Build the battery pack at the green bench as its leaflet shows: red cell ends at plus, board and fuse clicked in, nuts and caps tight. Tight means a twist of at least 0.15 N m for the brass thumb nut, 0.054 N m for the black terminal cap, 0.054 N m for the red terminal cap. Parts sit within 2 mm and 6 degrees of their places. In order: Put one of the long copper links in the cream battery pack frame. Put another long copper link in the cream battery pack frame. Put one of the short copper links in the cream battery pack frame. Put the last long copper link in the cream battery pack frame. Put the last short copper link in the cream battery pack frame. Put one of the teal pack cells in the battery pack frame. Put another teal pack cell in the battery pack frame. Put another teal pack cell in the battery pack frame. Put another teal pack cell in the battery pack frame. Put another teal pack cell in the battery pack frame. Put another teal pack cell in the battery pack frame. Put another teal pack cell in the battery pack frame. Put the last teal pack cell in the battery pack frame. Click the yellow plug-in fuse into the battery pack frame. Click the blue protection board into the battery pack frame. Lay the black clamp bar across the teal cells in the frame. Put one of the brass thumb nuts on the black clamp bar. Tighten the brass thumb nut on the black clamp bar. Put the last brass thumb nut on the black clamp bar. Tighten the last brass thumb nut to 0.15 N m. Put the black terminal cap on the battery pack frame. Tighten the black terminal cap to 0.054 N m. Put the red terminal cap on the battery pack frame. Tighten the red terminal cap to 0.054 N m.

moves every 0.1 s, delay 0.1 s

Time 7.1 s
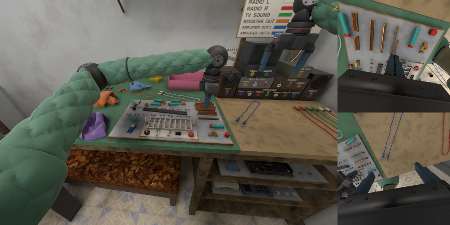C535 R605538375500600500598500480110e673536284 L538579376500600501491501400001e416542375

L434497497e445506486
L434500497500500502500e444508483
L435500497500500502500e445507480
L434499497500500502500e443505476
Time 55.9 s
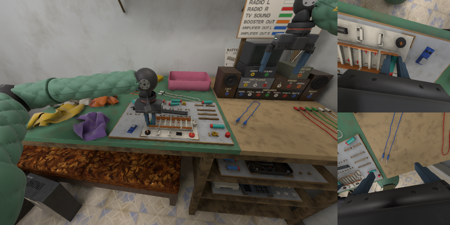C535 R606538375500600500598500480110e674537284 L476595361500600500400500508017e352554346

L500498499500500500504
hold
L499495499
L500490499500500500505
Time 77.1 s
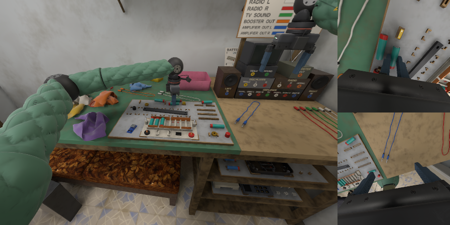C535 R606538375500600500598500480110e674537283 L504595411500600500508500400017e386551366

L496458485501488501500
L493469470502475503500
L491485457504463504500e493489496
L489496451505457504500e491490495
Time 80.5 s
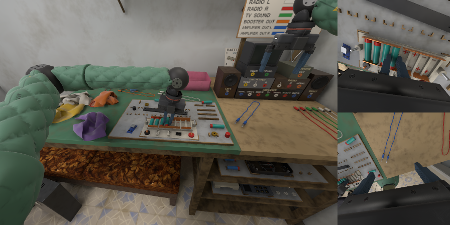C535 R606538375500600500598500480110e674537284 L495595364482598502598518493017e379541362

hold
L499499499500500500514
L499499499500500500504
hold
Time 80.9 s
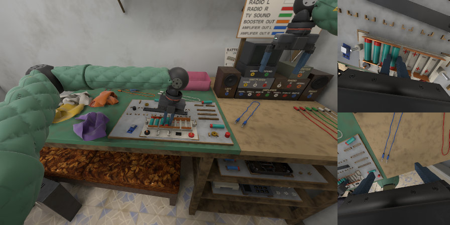C535 R606538375500600500598500480110e674537284 L495595364482598502598518493017e379541362

L499496500
L499491500500500500505
L499482500500501500500
L500475501499503500500
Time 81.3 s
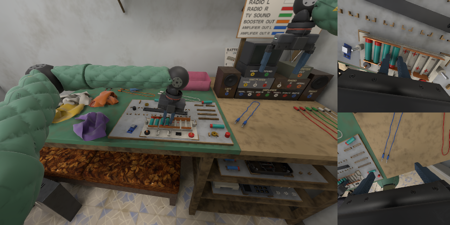C535 R606538375500600500598500480110e674537284 L495593364482598502598518493021e379540362

L504475518497514498500
L509481538495528496500
L511491551494538496500e511508506
L512497555495542496500e512510507
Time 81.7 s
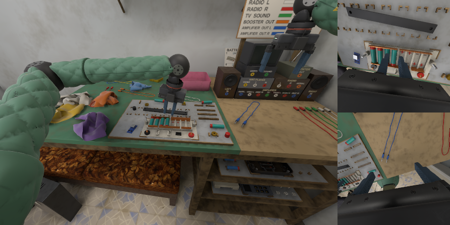C534 R606538375500600500598500480110e674537284 L497584373485599501595515471026e380539363

L513499557496543495500e515511508
L513498557496544495500
L513498557497544495500
L513499558498544494500
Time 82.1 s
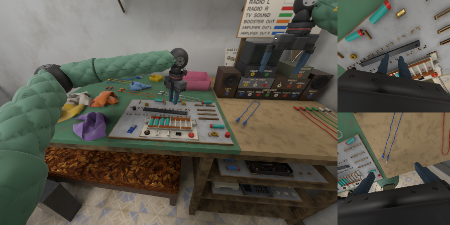C535 R606538375500600500598500480110e674537283 L503583399493600500554504416026e387543366

L512504550499539495500e521512509
L508511539500531496500e520509508
L505514524501520497500e512512505
L501516511e509512504
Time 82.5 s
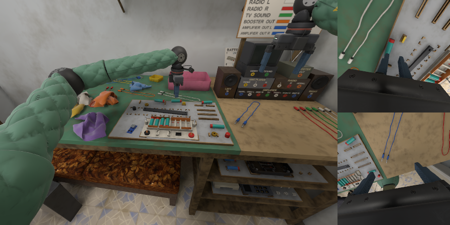C535 R606538375500600500598500480110e674537283 L508586417499600499509499400026e392545368

L500512502e504511502
L499505499501500500500e505506502
Le505505502
L499499499
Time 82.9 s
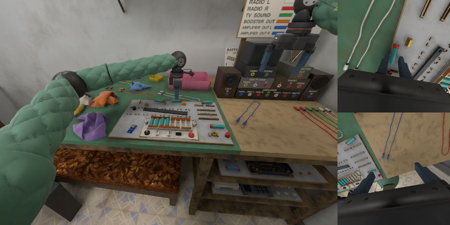C535 R606538375500600500598500480110e674537283 L508591420500600500501500400026e393548369

hold
hold
hold
L499505499
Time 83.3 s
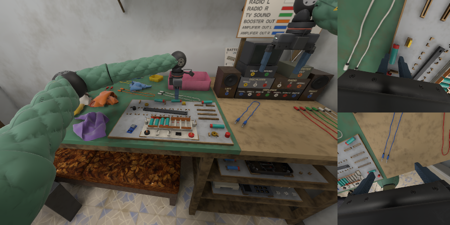C535 R606538375500600500598500480110e674537283 L508591420500600500501500400026e393549369

L499512498
L499513499
L499509499
L499505499
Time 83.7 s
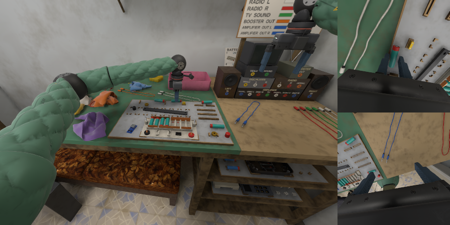C535 R606538375500600500598500480110e674537283 L508596420500600500501500400026e393551369

hold
hold
L499498500500500500474
hold
hold
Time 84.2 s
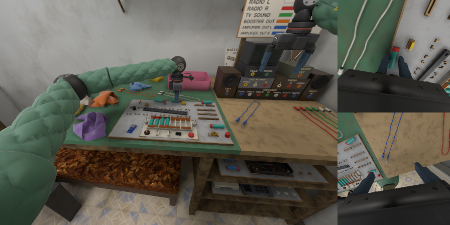C535 R606538375500600500598500480110e674537283 L508597420500600500501500400025e393552369

hold
hold
hold
L499490499
L499481498
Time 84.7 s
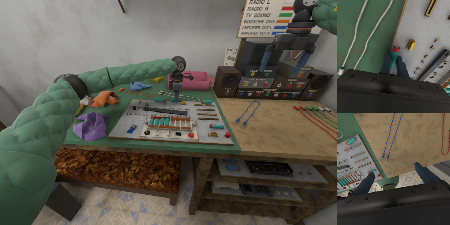C535 R606538375500600500598500480110e674537283 L508596420500600500501500400017e393551369

L499468496500498500500e505486501
L498462490500494501500e503483500
L496466473502480502500e498483498
L493481454503466503500e490485495
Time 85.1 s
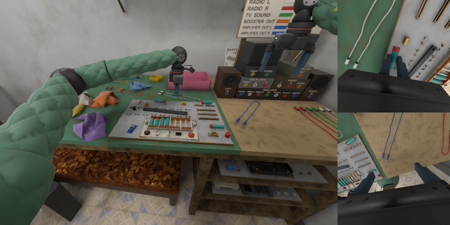C535 R606538375500600500598500480110e674537283 L508584417499600501508501400017e393546368

L491491444504458504500e487473492
L491496443504457504500e491474493
L491498442505456503500e492483494
L492500443505457502500e497492497
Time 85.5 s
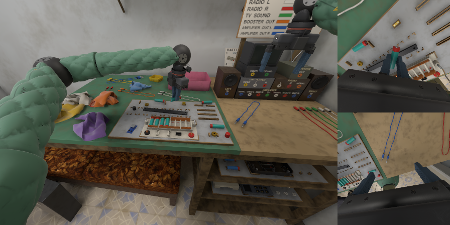C535 R606538375500600500598500480110e674537284 L505580392491599506569510428017e386533364

L492499442506456502500e498489497
L492499444507458502500
L493505452507465502500
L495513465505474501500
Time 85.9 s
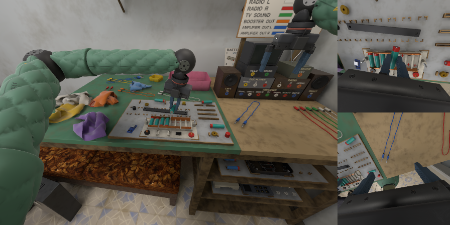C535 R606538375500600500598500480110e674537284 L502581371485598509595517475017e384529363

L496518480502485500500
L498517492
L499510498500499500500
L499504499
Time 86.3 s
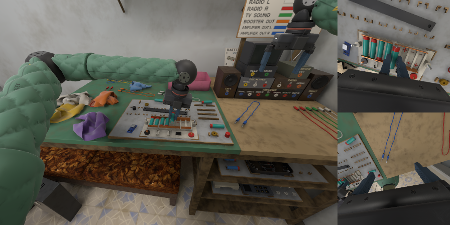C535 R606538375500600500598500480110e674537284 L501588364482598509598518494017e385530363

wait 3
L499499499
hold
hold
L500500499
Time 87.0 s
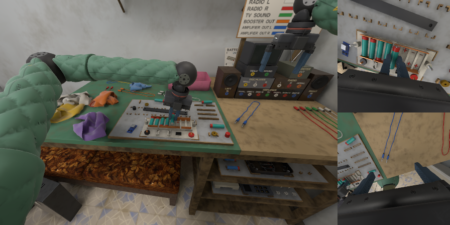C535 R606538375500600500598500480110e674537284 L501589364482598509598518494017e385531364

L500501498
L499502498
L499502499
L499502498
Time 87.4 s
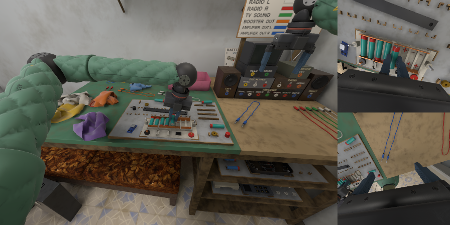C535 R606538375500600500598500480110e674537284 L501590364482598509598518494017e385531364

L499501497
L499502498497500500500
L499505500495500500500
L499508500495500500500
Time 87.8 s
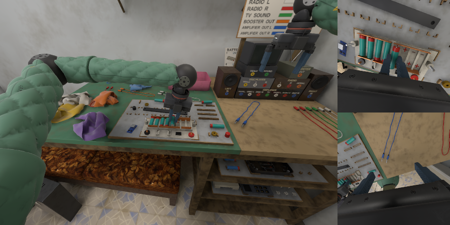C535 R606538375500600500598500480110e674537284 L501592364482598505598518493017e385533364

L499509500496500500500
L499505500
hold
hold
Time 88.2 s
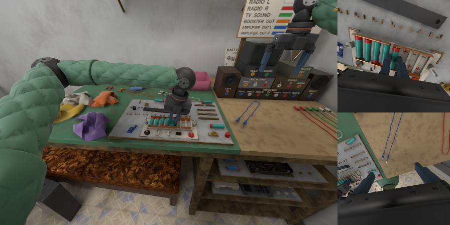C535 R606538375500600500598500480110e674537284 L501594364482598502598518493017e385535365

L499499499500500500514
L499499499500500500504
L499498499
L498495500
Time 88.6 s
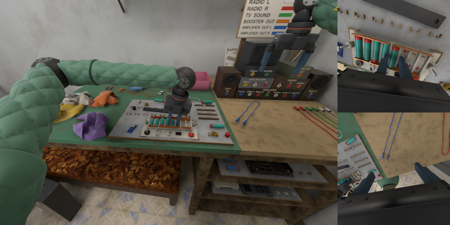C535 R606538375500600500598500480110e674537284 L501594364482598502598518492030e385535365

L498490500500500500496e502495500
L500480499500501500500
L505473498499505500500
L522475497497519498500
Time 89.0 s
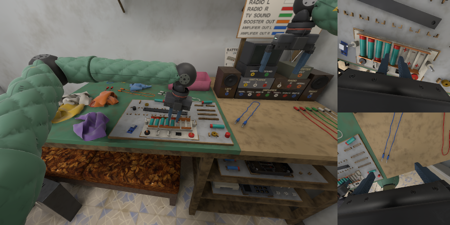C535 R606538375500600500598500480110e674537284 L502589364482598502598518491026e386533364

L540484496494535496500
L550494496493543496500e544509517
L553498495494546495500e546511516
L553499495495547495500e546515515
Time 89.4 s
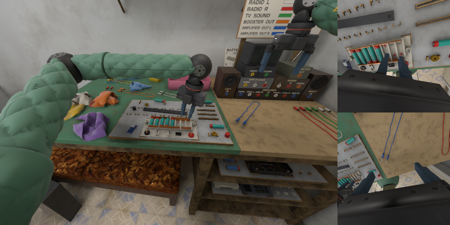C535 R606538375500600500598500480110e674537284 L519584363487599501581511443026e398532369

L552499494495548495500e547516513
L553498494496548494500e546516511
L551500495498545494500e543517509
L544506496499539495500e538518507
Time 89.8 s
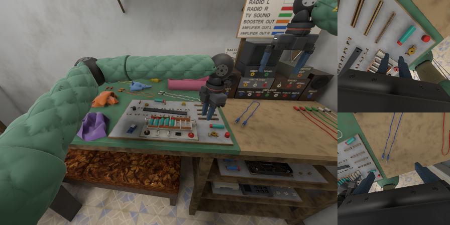C535 R605538375500600500598500480110e673537284 L542584361496600500526501403026e417537374

L531513497500529497500e530517504
L516516498500516498500
L504514498
L498508499500501499500
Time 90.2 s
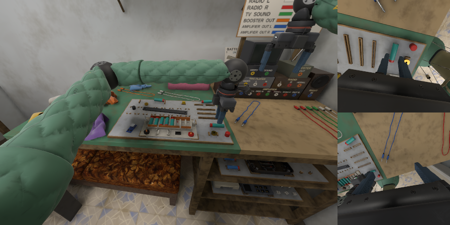C535 R605537375500600500598500480110e673536284 L553589360499600500491500400026e429542376

hold
hold
L500499500
hold
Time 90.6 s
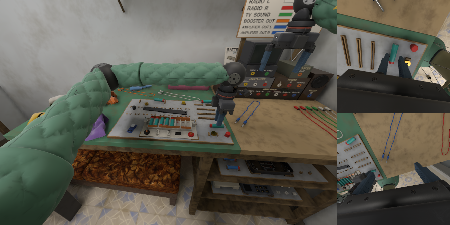C535 R605537375500600500598500480110e673536284 L553590360500600500490500400026e429543376

hold
hold
L499505499
L500511500
L500513500
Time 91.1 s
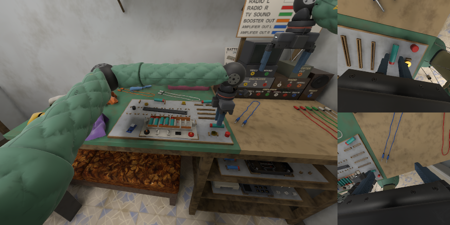C535 R605537375500600500598500480110e673536284 L553592360500600500490500400026e429545376

L499509500
L498505499
hold
L499499499
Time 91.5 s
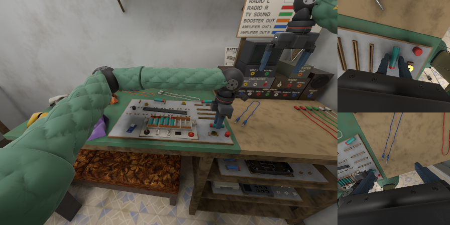C535 R605537375500600500598500480110e673536284 L553596360500600500490500400026e428546376

L499498500500500500474
hold
hold
hold
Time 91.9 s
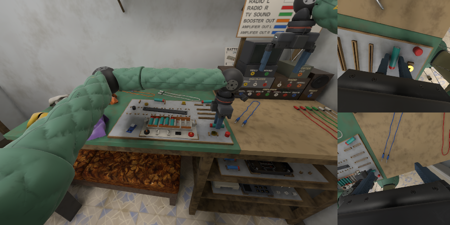C535 R605537375500600500598500480110e673536284 L553596360500600500490500400026e428546376

hold
hold
hold
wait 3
L499491499
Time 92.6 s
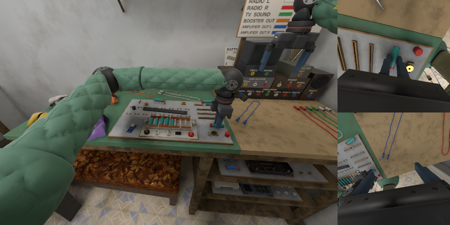C535 R605537375500600500598500480110e673536284 L553596360500600500490500400017e428546376

L499481499
L497468499501502500500
L492460499501507501500e497482499
L476466501501522503500e484485498
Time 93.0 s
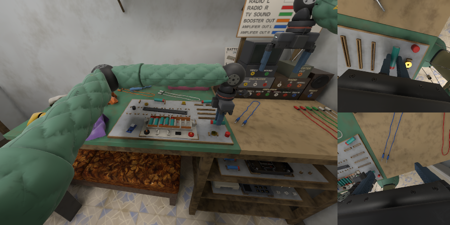C535 R605537375500600500598500480110e673536284 L552587360500600501488501401017e428540376

L461482502501537505500e472494497
L452493503500544506500e466503496
L452496504500545507500e465501495
L453498503499545507500e464484491
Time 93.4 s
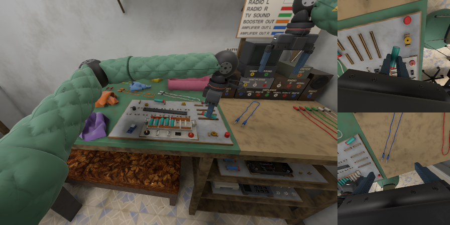C535 R605538375500600500598500480110e673537284 L537581362494600503439499420017e414539374

L451498503498546508500e462483489
L452497503497545508500e463480487
L453500503497544509500e464487488
L462506502497535507500e473497491
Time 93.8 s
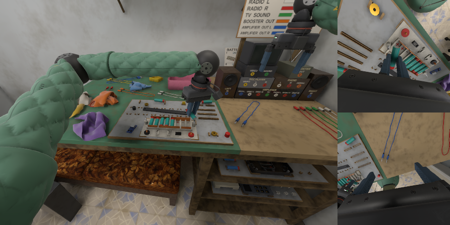C535 R606538375500600500598500480110e673536284 L516581363486599507404488476017e397529368

L474515501497524505500
L486517501498514503500
L495514500
L499508499
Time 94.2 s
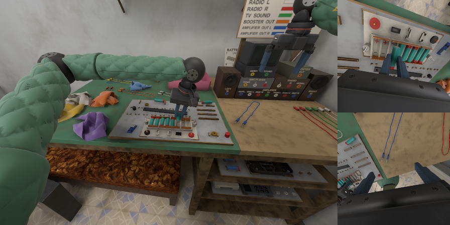C535 R606538375500600500598500480110e674537284 L508587364482598509402482506017e392533367

hold
L499499499
hold
hold
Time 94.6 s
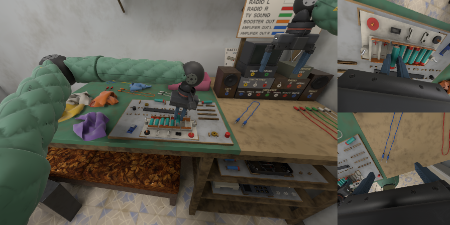C535 R606538375500600500598500480110e674537284 L507588364482598509402482506017e392533367

hold
L499499499
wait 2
L499500499
L499502499
L499502499
L499502498
